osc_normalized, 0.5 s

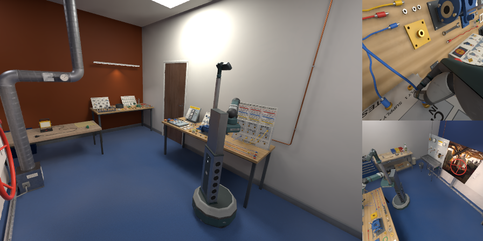R 492 497 963, 61 -19 -77, -42 74 -52, 0, tips 15 37 124, 16 53 126, 7 44 67. Base. Camera -883 -1442 1711, 24 93 -28, 97 -23 5

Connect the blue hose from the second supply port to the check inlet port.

[0.082, 0.035, 0.020, -0.005, -0.008, -0.003, 1.00, 0.000, 0.000, 0.000, 0.000, 0.000, 0.000, 0.000, 0.000, -0.010, -0.002, 0.000, 0.001]
